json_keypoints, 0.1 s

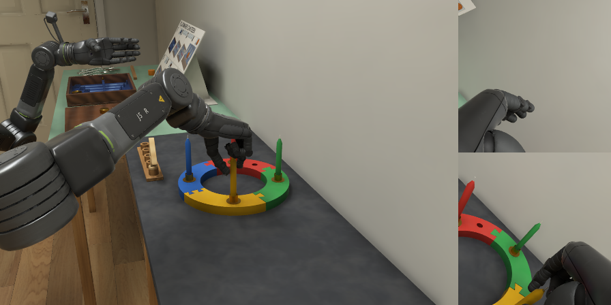R 639 -298 899, 21 2 -98, 98 5 21, 7, tips 16 31 124, 16 63 125, 6 43 70, -10 40 63, -22 40 56. L 568 202 1072, 29 -95 9, -96 -29 -2, 96, tips 15 12 123, 21 -106 124, 4 -106 125, -13 -107 122, -28 -104 102. Camera 244 -996 1255, 45 81 -38, 87 -49 0
{"right": {"points": [614.1, -300.9, 1016.6, 626.0, -299.2, 896.5, 652.1, -297.8, 902.0], "thumb": [15.7, 31.2, 124.1], "index": [15.6, 62.5, 125.4], "middle": [6.2, 43.3, 70.1], "ring": [-9.8, 40.1, 63.1], "little": [-21.6, 40.2, 55.6]}, "left": {"points": [533.3, 316.0, 1061.6, 513.0, 184.7, 1071.3, 623.8, 218.8, 1073.0], "thumb": [15.0, 12.0, 123.1], "index": [21.1, -105.6, 124.2], "middle": [4.0, -106.2, 125.3], "ring": [-12.6, -106.9, 121.5], "little": [-28.1, -104.4, 102.2]}}

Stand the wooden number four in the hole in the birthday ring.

{"right": {"points": [614.1, -300.9, 1016.7, 625.4, -299.2, 896.4, 652.8, -297.8, 902.3], "thumb": [14.8, 30.2, 124.0], "index": [14.6, 63.3, 125.4], "middle": [6.1, 43.3, 72.6], "ring": [-9.8, 40.0, 65.6], "little": [-20.7, 39.3, 58.7]}, "left": {"points": [533.4, 315.9, 1061.5, 513.0, 184.5, 1071.1, 623.9, 218.7, 1073.0]}}
